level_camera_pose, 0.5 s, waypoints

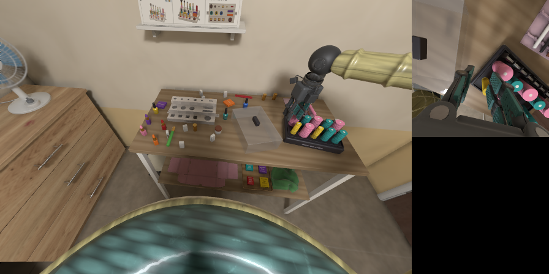R 390 447 507, 1 100 0, 99 -1 11, 37. Camera 582, 0 77 64, 100 0 0
R597612377501600500599499511037

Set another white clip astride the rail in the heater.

R548612372500600500587500549036
